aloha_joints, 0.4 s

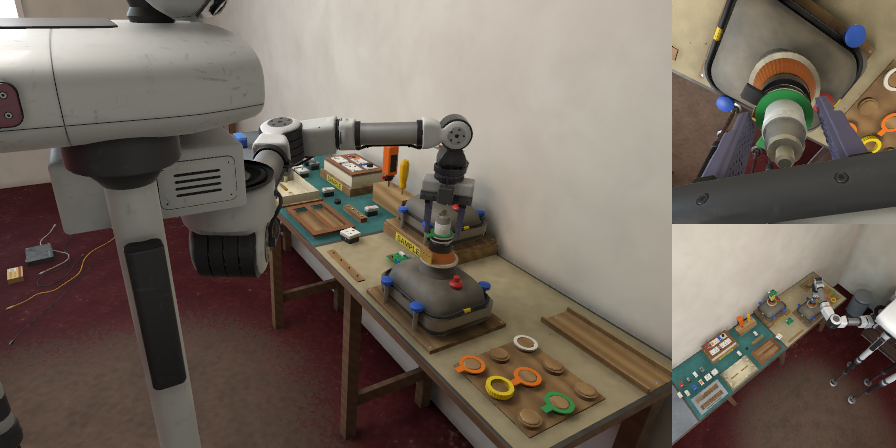R joints -63 98 86 95 81 94 102, 754 133 1000, -1 -1 -100, 70 -71 0, 58. Torso joints 662. Base. Camera 92 -627 1470, 41 80 -43, 89 -45 2
[-1.091, 1.709, 1.494, 1.651, 1.410, 1.640, 1.789, 0.53, 0.662, 0.000, 0.000, 0.000]

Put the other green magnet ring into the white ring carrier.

[-1.090, 1.729, 1.473, 1.655, 1.388, 1.657, 1.777, 0.53, 0.662, 0.000, 0.000, 0.000]
